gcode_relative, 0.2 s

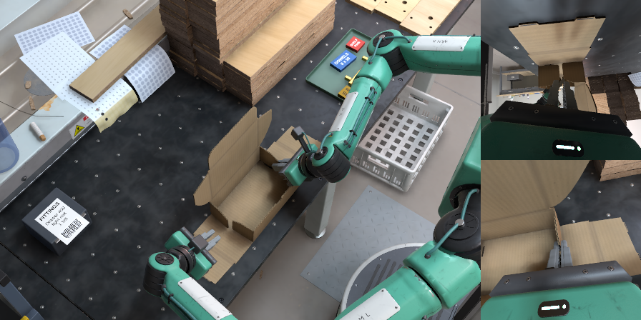R 548 61 891, 70 -9 -70, -13 -99 -1, 3. L 576 347 941, -7 -82 -56, 94 -25 25, 9. Base. Camera 168 876 2308, 28 -46 -84, -87 -50 -2

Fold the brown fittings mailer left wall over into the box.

T1 G91 G1 X0.0 Y0.0 Z0.0 A0.0 B0.0 C0.0 S0.3
T2 G91 G1 X3.2 Y19.5 Z12.5 A1.9 B-6.8 C-3.4 S6.5
